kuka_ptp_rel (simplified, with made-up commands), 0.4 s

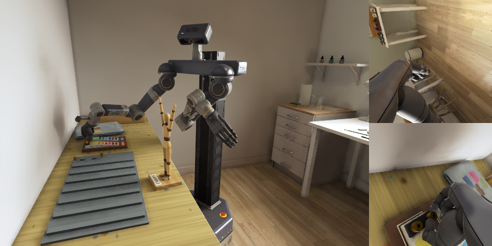R joints 44 48 -55 72 1 -101 86, 539 -426 52, 0 0 -100, 10 -99 0, 4, tips 16 34 106, 18 60 108, 6 45 63, -10 42 57, -22 41 51. L joints -69 45 81 135 -95 -94 -35, 200 342 185, -70 29 -65, -58 -76 29, 96, tips 15 12 123, 21 -106 124, 4 -106 125, -13 -107 122, -28 -104 102. Torso joints 515. Base. Camera 1057 883 533, -70 -66 -27, -69 72 1

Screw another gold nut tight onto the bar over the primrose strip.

R: PTP_REL {A1 16.79, A2 -3.76, A3 -8.98, A4 12.74, A5 9.43, A6 19.47, A7 -31.51}
R: GRIP(7.4)
R: SET_thumb({thumb_x -0.3, thumb_y -4.4, thumb_z 1.1})
R: SET_index({index_x -0.4, index_y 4.6, index_z 0.3})
L: PTP_REL {A1 -0.18, A2 -0.18, A3 0.36, A4 -0.05, A5 0.29, A6 0.02, A7 0.20}
SET_torso({t1 1.0})
